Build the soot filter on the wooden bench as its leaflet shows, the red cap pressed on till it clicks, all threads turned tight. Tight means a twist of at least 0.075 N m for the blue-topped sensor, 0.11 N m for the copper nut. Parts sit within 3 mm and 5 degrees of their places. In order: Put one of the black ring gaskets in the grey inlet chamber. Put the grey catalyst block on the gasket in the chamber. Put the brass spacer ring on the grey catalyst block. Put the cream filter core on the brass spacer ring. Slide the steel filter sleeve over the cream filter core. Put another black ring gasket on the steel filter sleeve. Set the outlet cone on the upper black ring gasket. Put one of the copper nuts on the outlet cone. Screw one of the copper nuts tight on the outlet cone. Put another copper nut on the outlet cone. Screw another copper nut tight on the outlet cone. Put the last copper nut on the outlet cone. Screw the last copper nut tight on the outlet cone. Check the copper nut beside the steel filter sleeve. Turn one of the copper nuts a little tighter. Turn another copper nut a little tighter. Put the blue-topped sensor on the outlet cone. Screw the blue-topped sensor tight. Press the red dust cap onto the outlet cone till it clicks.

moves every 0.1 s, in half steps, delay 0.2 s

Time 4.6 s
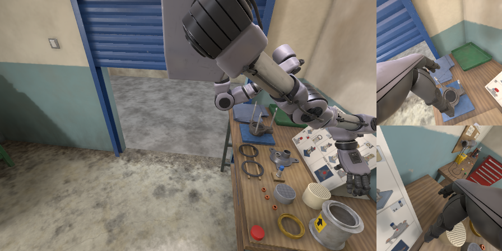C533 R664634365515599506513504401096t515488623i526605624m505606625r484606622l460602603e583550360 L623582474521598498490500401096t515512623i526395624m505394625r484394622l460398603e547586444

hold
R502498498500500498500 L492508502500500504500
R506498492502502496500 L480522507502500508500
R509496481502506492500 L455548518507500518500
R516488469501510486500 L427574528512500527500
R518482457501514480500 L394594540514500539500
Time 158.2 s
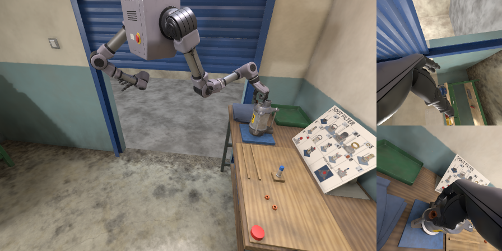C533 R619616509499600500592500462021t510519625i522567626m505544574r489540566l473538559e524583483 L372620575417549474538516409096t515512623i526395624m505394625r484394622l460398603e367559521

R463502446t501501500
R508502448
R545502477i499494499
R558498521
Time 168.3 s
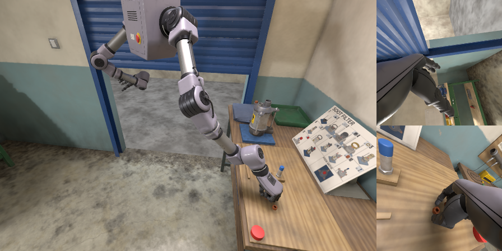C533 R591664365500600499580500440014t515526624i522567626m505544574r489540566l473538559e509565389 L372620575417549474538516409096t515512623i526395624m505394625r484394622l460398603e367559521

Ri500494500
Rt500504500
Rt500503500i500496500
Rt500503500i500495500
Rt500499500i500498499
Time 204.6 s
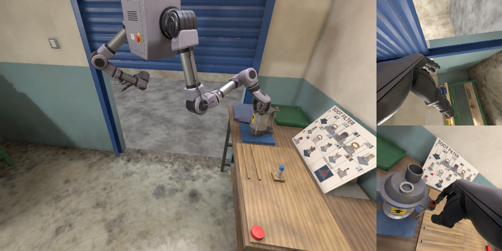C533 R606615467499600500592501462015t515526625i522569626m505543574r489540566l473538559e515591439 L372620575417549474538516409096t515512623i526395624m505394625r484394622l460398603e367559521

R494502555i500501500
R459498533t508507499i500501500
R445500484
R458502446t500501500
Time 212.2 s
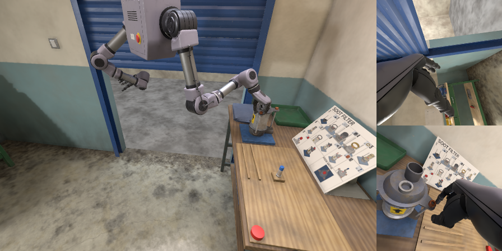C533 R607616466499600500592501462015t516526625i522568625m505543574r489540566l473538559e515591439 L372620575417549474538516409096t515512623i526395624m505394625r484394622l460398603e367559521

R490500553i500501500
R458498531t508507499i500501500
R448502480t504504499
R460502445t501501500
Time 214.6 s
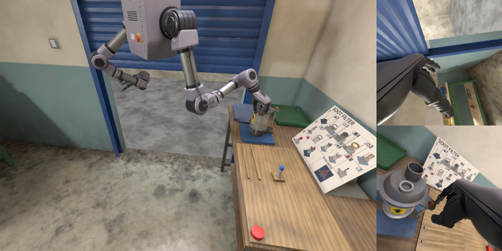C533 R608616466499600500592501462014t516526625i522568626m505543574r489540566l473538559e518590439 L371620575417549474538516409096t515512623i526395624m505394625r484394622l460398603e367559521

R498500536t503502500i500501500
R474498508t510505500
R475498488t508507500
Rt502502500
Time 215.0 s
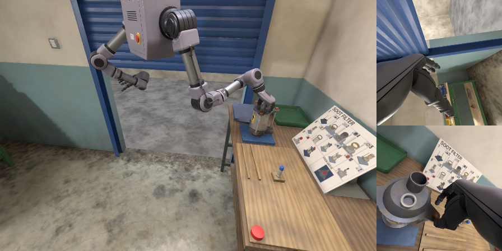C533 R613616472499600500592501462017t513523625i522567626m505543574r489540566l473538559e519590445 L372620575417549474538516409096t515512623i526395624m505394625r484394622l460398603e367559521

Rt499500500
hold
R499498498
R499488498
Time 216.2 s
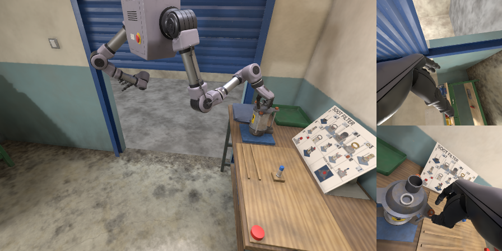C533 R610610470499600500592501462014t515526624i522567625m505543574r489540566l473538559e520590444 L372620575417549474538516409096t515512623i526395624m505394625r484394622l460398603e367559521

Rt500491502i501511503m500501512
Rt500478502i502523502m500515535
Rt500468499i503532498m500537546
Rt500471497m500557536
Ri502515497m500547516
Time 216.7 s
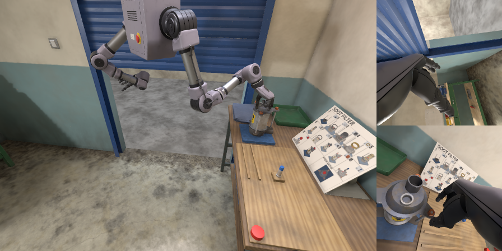C533 R610610470499600500592501462053t515506627i524590628m505557610r489540566l473538559e520590444 L372620575417549474538516409096t515512623i526395624m505394625r484394622l460398603e367559521

Rm500528502
hold
hold
hold
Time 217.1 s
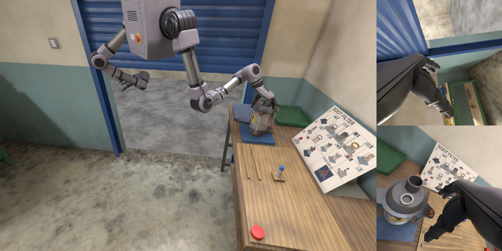C533 R610610470499600500592501462096t515488623i526605624m505605625r489540566l473538559e520590444 L372620575417549474538516409096t515512623i526395624m505394625r484394622l460398603e367559521

R501504502499478498500t500508501i499495501m500497500
R499508503499456496500t500512501i499491501m500493500
R498510501501444494500t500513501i499489501m500490500
R499510503501442494500t500511500i499490500m500489500
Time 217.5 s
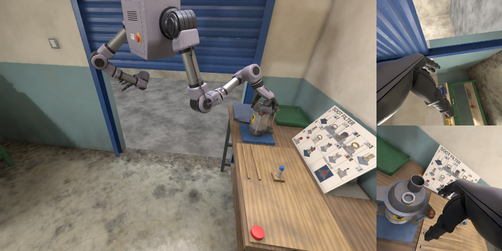C533 R610610471500600499596500471095t515492624i526602625m505604625r489540566l473538559e519590442 L372620575417549474538516409096t515512623i526395624m505394625r484394622l460398603e367559521

R501508504501446494500t500511500i499490500m500489500
R499508503501452494500t500511500i499490500m500489500
R498504501501470497500t500511500i499490500m500489500
Rt500511500i499489500m500489500
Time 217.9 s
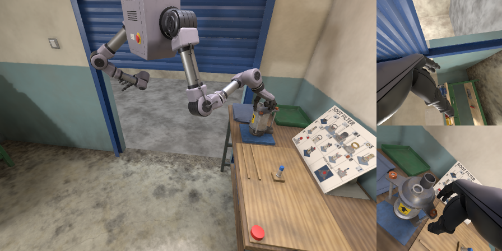C533 R610612471504600500599496513063t515509624i524586626m505588625r489540566l473538559e517587426 L372620575417549474538516409096t515512623i526395624m505394625r484394622l460398603e367559521

R501500502502498499500t500511500i499489500m500489500
Rt500509500i499489500m500489500
Rt500503500i499494500m500493500
Rt500502500i500495500m500495500
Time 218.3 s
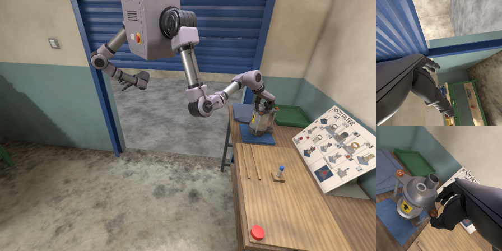C533 R610612471505600501598495518039t515521624i523574626m505576625r489540566l473538559e517586424 L372620575417549474538516409096t515512623i526395624m505394625r484394622l460398603e367559521

Rt500502500m500496500
Rt500501500m500499500
Rt501508499i500495499m500496499r500500499
Rt500501500i500499500m500499500r500499500
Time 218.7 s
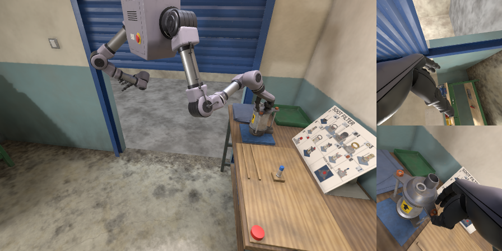C533 R610612471505600501598495518029t515524624i522568626m505569625r489540566l473538559e517586423 L372620575417549474538516409096t515512623i526395624m505394625r484394622l460398603e367559521

R500504500t500503499i500498499m500498499r500500499
R500512500t499498500i500502500m500500501r500500501
R500518500
R500516500
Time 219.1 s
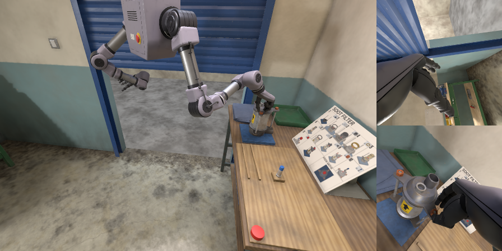C533 R610613471505600501598495518023t515528624i522565625m505567625r489540565l473538559e517586423 L372620575417549474538516409096t515512623i526395624m505394625r484394622l460398603e367559521

R500510500
hold
R500502500
hold
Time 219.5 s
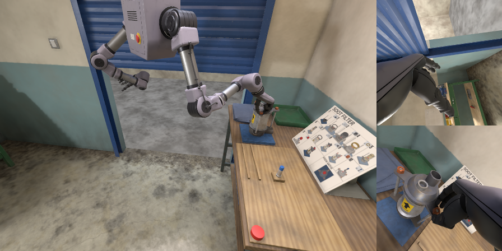C533 R610616471505600501598495518026t515526624i522567625m505567626r489540567l473538559e516586424 L372620575417549474538516409096t515512623i526395624m505394625r484394622l460398603e367559521

hold
Rt500502500i500497500m500495499
Rt500504500i500496500m500494499
Ri500495500m500494500
Rt500503500i500495500m500495500
Rt500498500i500495500m500495500
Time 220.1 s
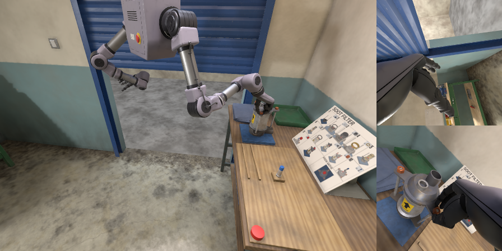C533 R610616471505600501598495518019t515529624i522564625m505562625r489540567l473538559e516587424 L372620575417549474538516409096t515512623i526395624m505394625r484394622l460398603e367559521

Ri500495500m500495500
Ri500495500m500495500
Ri499495500m500499500
Rt501514496i499493497m500494496r500500498l500500499
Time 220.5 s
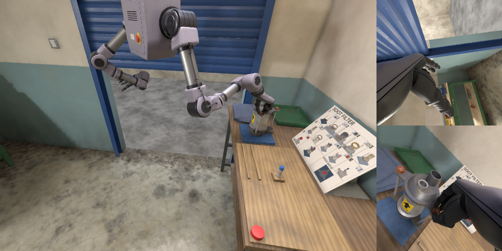C533 R610616471505600501598495518015t515528624i521559626m505557626r489540567l473538559e516587424 L372620575417549474538516409096t515512623i526395624m505394625r484394622l460398603e367559521

Rt503529489i499486493m500487492r500500497l500500497
Rt505539482i498480490m500482489r500500497
Rt505533485i499482491m500484491r500500497
Rt505526491i499485494m500487494r500500497l500500498
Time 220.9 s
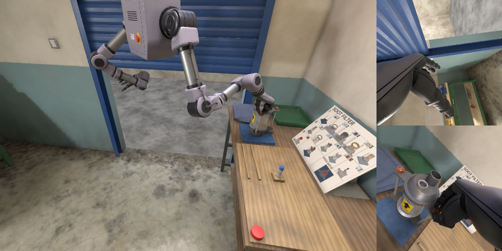C533 R610616471505600501598495518009t514532623i521557625m505555624r489540564l473538557e516587424 L372620575417549474538516409096t515512623i526395624m505394625r484394622l460398603e367559521

Rt505524491r500500497l500500498
Rr500500497l500500498
Rt505527489i499484493m500487492r500501497l500501498
Rt506531486i499482492m500485491r500501497l500501498
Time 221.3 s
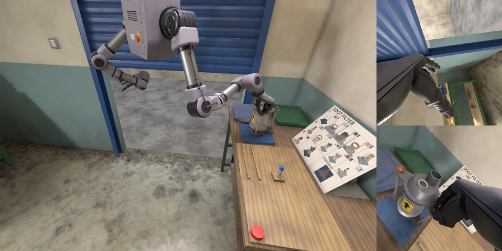C533 R610616471505600501598495518008t514532623i521557625m505554625r489540561l473538555e516587424 L372620575417549474538516409096t515512623i526395624m505394625r484394622l460398603e367559521

R500500500500508500500t507536482i498479490m500482489l500501498
R500500500500522500500r500501498l500501498
R499500503500534500500
R499500503500538500500t507532485i498481491m500484491r500501499l500501499
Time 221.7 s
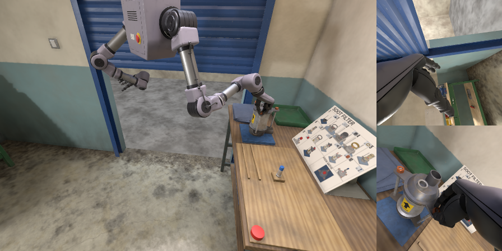C533 R610616471505600501598495517008t514532623i521557625m505554625r488541557l473539553e516587425 L372620575417549474538516409096t515512623i526395624m505394625r484394622l460398603e367559521

R501500502500538500500t508535483i498479490m500483490r500501499
R501500502500540500500m500482489
R501500502500540500500t509536482
R501500502500540500500
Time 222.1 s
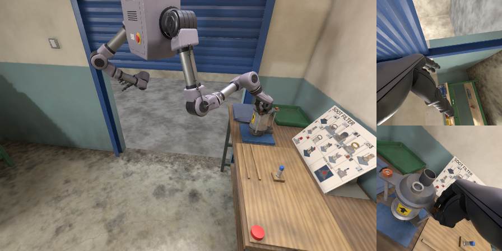C533 R610616471505600500599495489008t512532623i521556625m505554625r488542556l472540551e514590437 L372620575417549474538516409096t515512623i526395624m505394625r484394622l460398603e367559521

R501500502500540500500
R501500502500538500500
R500500500498532501500
R500500500498522501500t513536482i498481491
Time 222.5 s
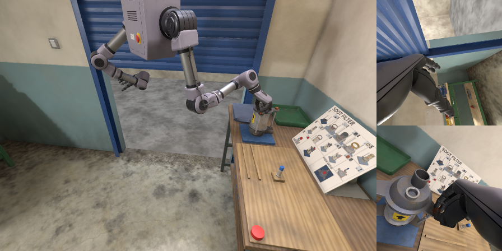C533 R610616471505600498592495462008t511532623i521556625m505555625r488543555l472540551e515591446 L372620575417549474538516409096t515512623i526395624m505394625r484394622l460398603e367559521

R500500500500494500500
hold
hold
hold
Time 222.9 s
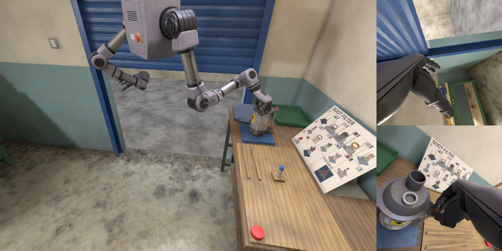C533 R610616471505600498590495457008t512532623i521556625m505554625r488543555l472540551e515591447 L372620575417549474538516409096t515512623i526395624m505394625r484394622l460398603e367559521

hold
Rt508525490i499487494m500488493
Rt502506499i500497499m500497499
Rt500499500i500501500m500501500
hold
Rt501500500i500501500
Rt501500500i500501500m500501500
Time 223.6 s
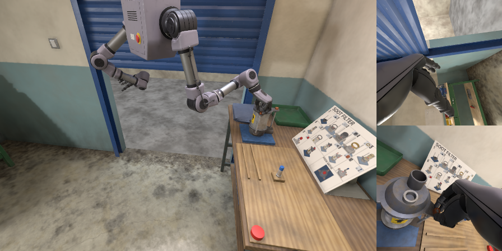C533 R611616471505600498590495457012t511530624i521558625m505556625r488543555l472540551e515591447 L372620575417549474538516409096t515512623i526395624m505394625r484394622l460398603e367559521

Rt501497500i500503500m500503500
Rt502494500i501509500m500511500r500499504l500499503
Rt503493500m500511500r500499505l501498505
Rt502497501r500499506l501498506
Rt502501501m500502500r500499505l500499505
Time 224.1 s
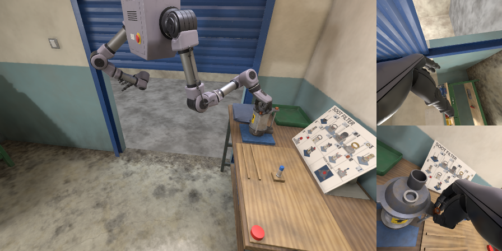C533 R610616471505600498590495457019t512527624i522562625m505561625r488542556l472540552e515591447 L372620575417549474538516409096t515512623i526395624m505394625r484394622l460398603e367559521

Ri500501500r500499505
Rl500500502
Rt500501500
Rr500500501
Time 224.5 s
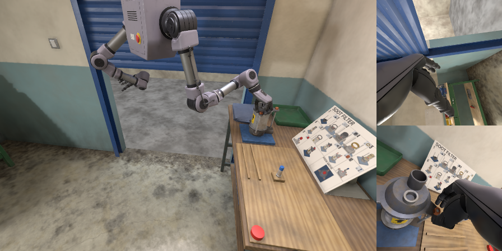C533 R610616471505600498590495457028t515525625i522568625m505568625r489541564l473538559e515591447 L372620575417549474538516409096t515512623i526395624m505394625r484394622l460398603e367559521

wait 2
R503474501500496500500
R507450503500490500500
R517442508500468500500
R526454514500446500500
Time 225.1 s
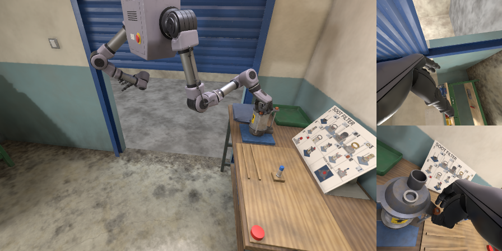C533 R611613471505600498591495458027t515525625i522568625m505568625r489540566l473538559e517591447 L372620575417549474538516409096t515512623i526395624m505394625r484394622l460398603e367559521

R532458515500432500500
R533460516500430500500
R534462518502430499500
R534464518502428499500
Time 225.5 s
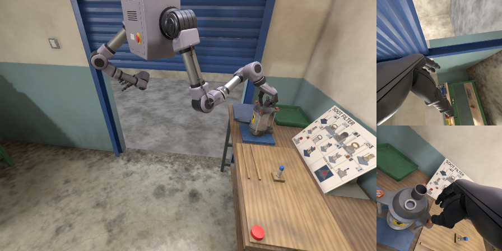C533 R615604474505600499599495489027t515525625i522568625m505568625r489540566l473538559e523588439 L372620575417549474538516409096t515512623i526395624m505394625r484394622l460398603e367559521

R533472516502430499500
R534478518503428501500
R536486517503430501500
R536492517502430499500
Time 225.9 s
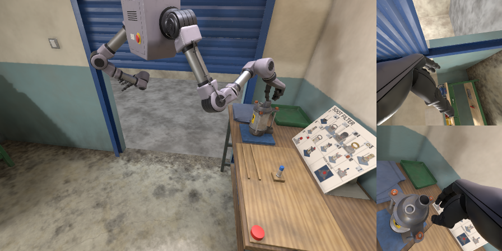C533 R623597478505600502590495544027t515525625i522568625m505568625r489540566l473538559e537578423 L372620575417549474538516409096t515512623i526395624m505394625r484394622l460398603e367559521

R536502517502430499500
R536510517501430502500
R536516517501432502500
R534518518500430500500
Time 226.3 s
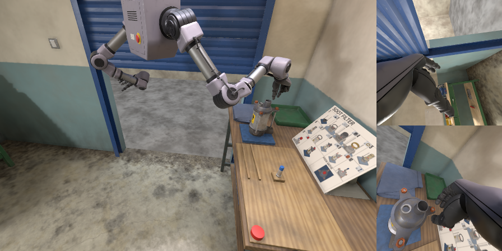C533 R630596481503600504558495581027t515525625i522568625m505568625r489540566l473538559e548570424 L372620575417549474538516409096t515512623i526395624m505394625r484394622l460398603e367559521

R532522515502430499500
R529526514502434499500
R521544512500454500500
R512562511499476498500
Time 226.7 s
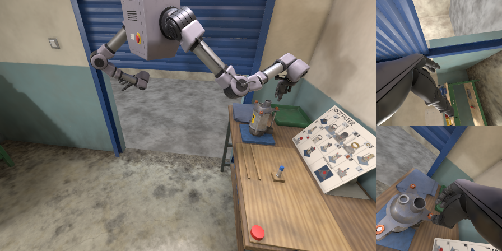C533 R636600484501600505518495598027t515525625i522568625m505568625r489540566l473538559e558565435 L372620575417549474538516409096t515512623i526395624m505394625r484394622l460398603e367559521

R505572504
R502564499
R502538499
hold
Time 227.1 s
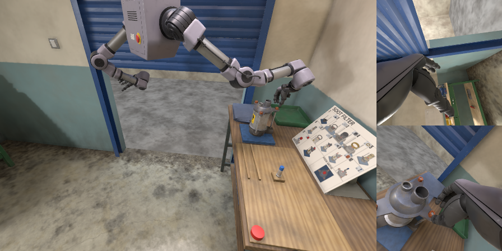C533 R639611486500600506496494600027t515525625i522568625m505568625r489540566l473538559e564559448 L372620575417549474538516409096t515512623i526395624m505394625r484394622l460398603e367559521

hold
hold
Rt500502500i500499500m500499500
Rt500506500i500496500m500496500
